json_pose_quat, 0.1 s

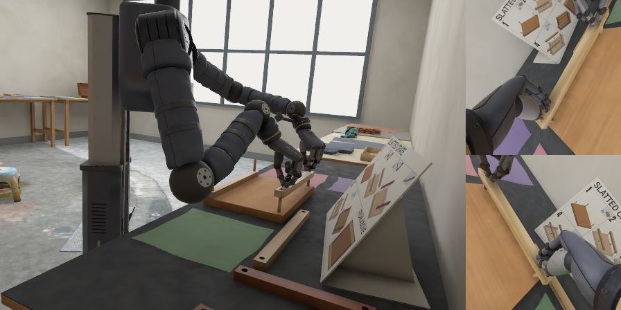R 419 -87 906, 0 0 -100, 100 0 0, 0, tips 14 41 123, 23 49 125, 6 49 125, -10 41 61, -22 40 55. L 550 142 906, 0 0 -100, -50 86 0, 0, tips 15 -41 124, 24 -50 125, 6 -50 125, -9 -41 61, -21 -40 54. Base. Camera 185 -1035 1160, 8 98 -19, 100 -6 8
{"right": {"position": [0.419, -0.087, 0.906], "rotation": [0.000, 0.706, 0.708, 0.001], "gripper": 0.000, "thumb": [0.014, 0.041, 0.123], "index": [0.023, 0.049, 0.125], "middle": [0.006, 0.049, 0.125], "ring": [-0.010, 0.041, 0.061], "little": [-0.022, 0.040, 0.055]}, "left": {"position": [0.550, 0.142, 0.906], "rotation": [0.002, -0.260, 0.966, -0.001], "gripper": 0.000, "thumb": [0.015, -0.041, 0.124], "index": [0.024, -0.050, 0.125], "middle": [0.006, -0.050, 0.125], "ring": [-0.009, -0.041, 0.061], "little": [-0.021, -0.040, 0.054]}, "base": [0.000, 0.000, 0.000]}

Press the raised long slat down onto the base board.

{"right": {"position": [0.419, -0.087, 0.899], "rotation": [-0.001, 0.706, 0.709, 0.000], "thumb": [0.016, 0.058, 0.116], "index": [0.021, 0.041, 0.121], "middle": [0.006, 0.041, 0.120], "ring": [-0.010, 0.041, 0.060], "little": [-0.021, 0.040, 0.055]}, "left": {"position": [0.550, 0.142, 0.899], "rotation": [0.001, -0.261, 0.965, 0.000], "thumb": [0.018, -0.066, 0.113], "index": [0.020, -0.038, 0.120], "middle": [0.004, -0.039, 0.118], "ring": [-0.010, -0.041, 0.061], "little": [-0.021, -0.040, 0.055]}}
